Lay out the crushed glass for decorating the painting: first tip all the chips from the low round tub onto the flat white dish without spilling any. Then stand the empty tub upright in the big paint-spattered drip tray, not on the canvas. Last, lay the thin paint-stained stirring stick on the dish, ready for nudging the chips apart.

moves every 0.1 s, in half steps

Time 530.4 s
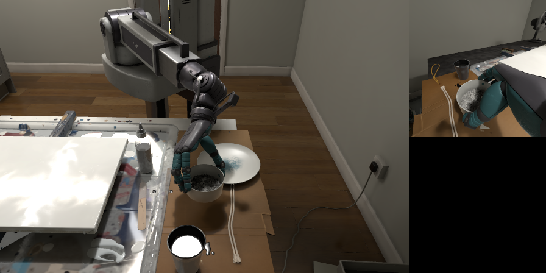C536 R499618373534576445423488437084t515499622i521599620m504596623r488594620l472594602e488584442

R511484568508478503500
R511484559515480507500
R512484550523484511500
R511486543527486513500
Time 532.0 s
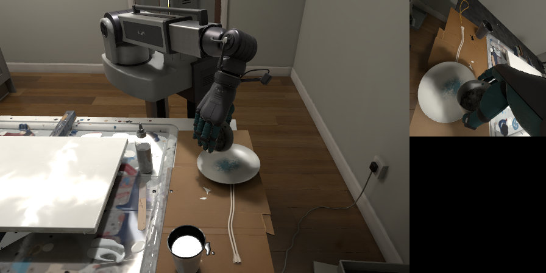C536 R508615409498597523450519415084t514499622i521599620m504596623r488594620l472594602e504563443

R501504510510496510500
R499502504507498504500
R499500501
hold
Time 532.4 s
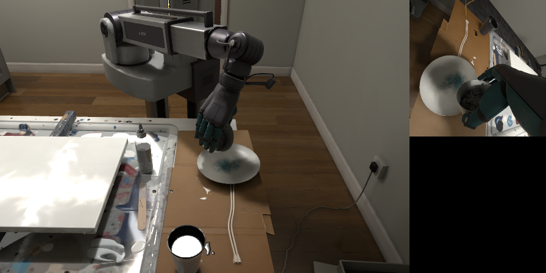C536 R508616411493596528451521416084t515499622i521599620m504596623r488594620l472594602e506564441

hold
hold
hold
hold
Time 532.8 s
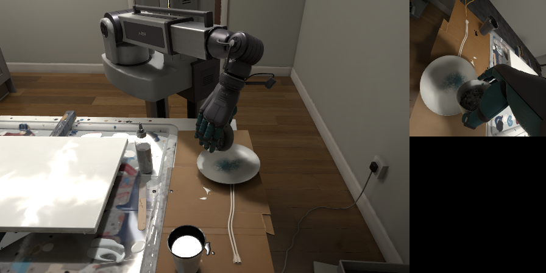C536 R508616411493596528451521416084t515499622i521599620m504596623r488594620l472594602e506564442

hold
R497498497503496503500
R499498493507490507500
R500500492513484513500
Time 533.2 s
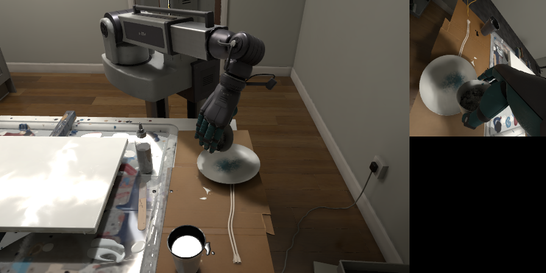C536 R508616410489595530453522414084t515499622i521599620m504596623r488594620l472594602e507564440

R501500490514480517500
R504502490515478519500
R504502490517476520500
R507502493515476521500
